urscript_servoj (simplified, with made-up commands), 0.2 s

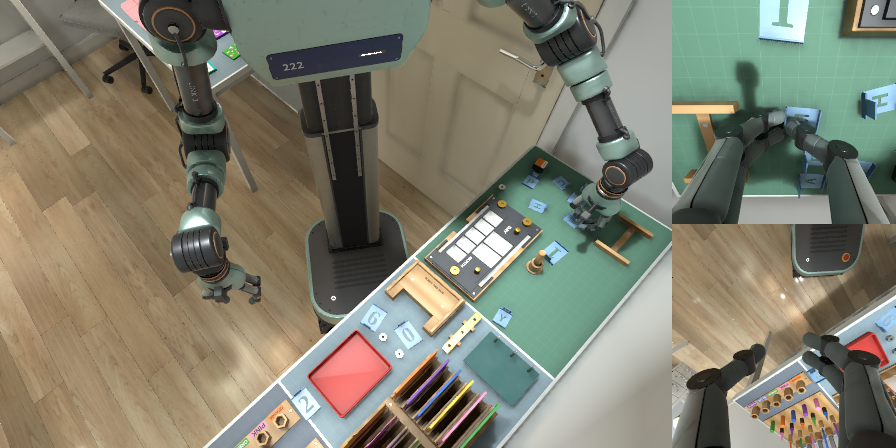R joints -5 11 114 12 -109 -85, 381 -280 202, 0 0 -100, 0 100 0, 41, tips 0 -30 145, 12 28 147, -12 28 147. L joints -18 46 62 58 -54 7, 243 595 26, 0 0 -100, -85 -53 0, 0, tips 0 9 145, 12 -6 146, -12 -7 147. Torso joints 910. Base. Camera 738 -23 1069, -50 -2 -87, 12 99 -10
right: servoj([-0.0867, 0.1954, 1.9906, 0.2049, -1.8969, -1.4874])
right: rq_move(173)
right: set_thumb([0.000, -0.030, 0.145])
right: set_index([0.012, 0.028, 0.147])
right: set_middle([-0.012, 0.028, 0.147])
left: servoj([-0.3159, 0.8031, 1.0790, 1.0040, -0.9483, 0.1275])
left: rq_move(255)
left: set_thumb([0.000, 0.009, 0.145])
left: set_index([0.012, -0.006, 0.146])
left: set_middle([-0.012, -0.007, 0.147])
set_torso([0.910])
set_base([0.000, 0.000, 0.0000])

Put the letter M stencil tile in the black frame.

right: rq_move(171)
right: set_thumb([0.000, -0.029, 0.146])
right: set_index([0.012, 0.029, 0.147])
right: set_middle([-0.012, 0.029, 0.147])
left: servoj([-0.3728, 0.8470, 1.1625, 1.0274, -0.9560, 0.1860])
left: set_thumb([0.000, 0.004, 0.144])
left: set_index([0.012, -0.004, 0.145])
left: set_middle([-0.012, -0.003, 0.146])
set_base([0.000, 0.000, -0.0001])
